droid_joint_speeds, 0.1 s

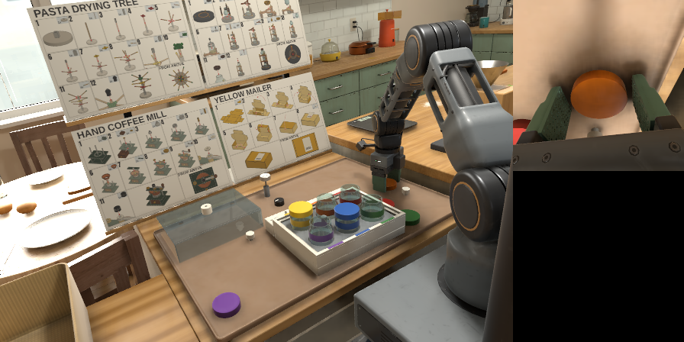R joints 26 44 93 1 43 -42, 507 -219 23, 0 1 -100, 26 -97 -1, 70. Torso joints 506. Base. Camera -220 528 552, 83 -38 -41, -46 -88 -13

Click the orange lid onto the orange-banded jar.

[0.00, -0.01, 0.01, 0.00, 0.00, 0.00, 0.51, 0.000, 0.000, 0.000, 0.00]
